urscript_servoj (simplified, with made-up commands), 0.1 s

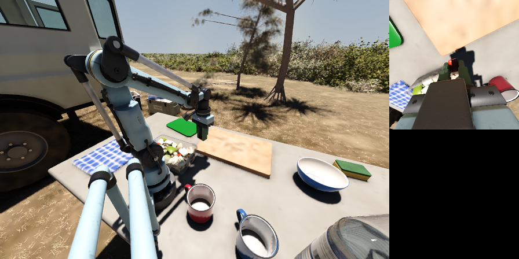R joints -28 -8 118 0 90 3, 252 132 124, 0 0 -100, 41 -91 0, 23. Camera 31 -356 489, 30 80 -52, 94 -35 0
servoj([-0.4827, -0.1454, 2.0668, -0.0015, 1.5661, 0.0569])
rq_move(193)

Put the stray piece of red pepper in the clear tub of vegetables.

servoj([-0.6264, -0.3506, 2.0104, 0.0053, 1.5715, 0.1302])
rq_move(194)
